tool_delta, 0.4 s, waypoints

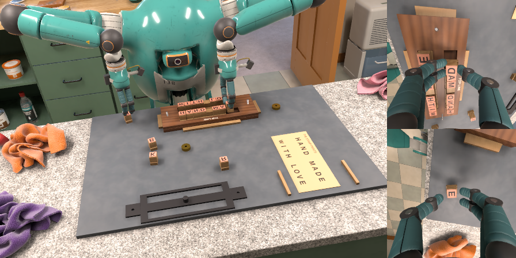R -286 677 1059, -1 100 0, 41 0 -91, 30, tips 0 -24 145, 12 23 147, -12 23 146. L 60 677 1046, 1 99 -15, 12 -15 -98, 17, tips 0 18 145, 12 -17 147, -12 -16 147. Base. Camera 1605, -5 60 80, 100 9 0

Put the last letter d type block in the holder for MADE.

R500501509500500500501t500500500i500500500m500499500 L500496506502500500485t500491497i500507498m500507497 B500500500
